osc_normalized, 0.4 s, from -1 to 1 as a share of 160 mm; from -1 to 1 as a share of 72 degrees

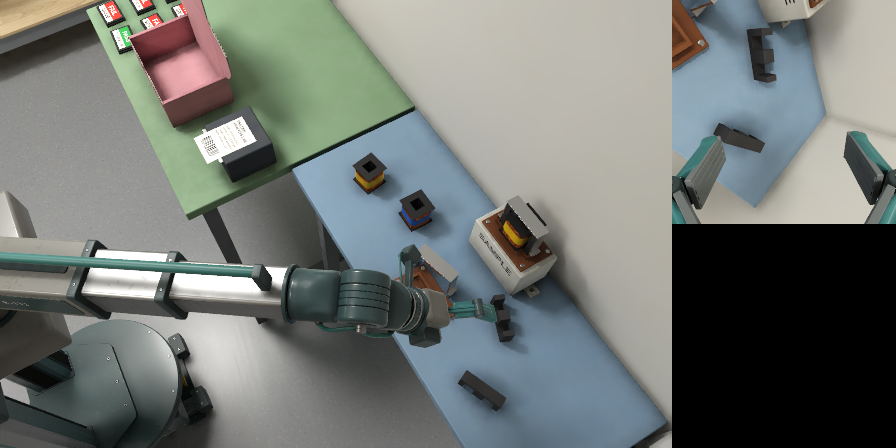R 766 -504 165, 65 -29 -70, 63 -30 71, 96. Camera 477 -678 1060, 20 43 -88, 87 -49 -4

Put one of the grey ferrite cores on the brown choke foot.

[0.209, 0.026, -0.140, 0.277, -0.185, -0.270, -1.00]
